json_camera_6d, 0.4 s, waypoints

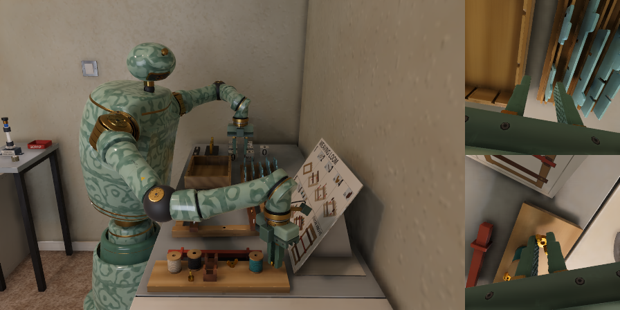R 111 275 896, 0 95 32, 61 26 -75, 13. L 33 -16 1514, -1 95 32, 100 2 -2, 35. Base. Camera 602, 1 -95 -32
{"right": {"position": [0.111, 0.275, 0.896], "rotation": [0.790, -0.198, 0.580, 0.613, 0.256, -0.747], "gripper": 0.013}, "left": {"position": [0.033, -0.016, 1.514], "rotation": [0.029, -0.316, 0.948, 1.000, 0.020, -0.024], "gripper": 0.035}, "base": [0.000, 0.000, 0.000]}

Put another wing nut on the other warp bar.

{"right": {"position": [0.084, 0.214, 0.903], "rotation": [0.435, -0.286, 0.854, 0.901, 0.148, -0.409], "gripper": 0.000}, "left": {"position": [0.033, -0.016, 1.514], "rotation": [0.029, -0.316, 0.948, 1.000, 0.020, -0.024], "gripper": 0.035}, "base": [0.000, 0.000, 0.000]}
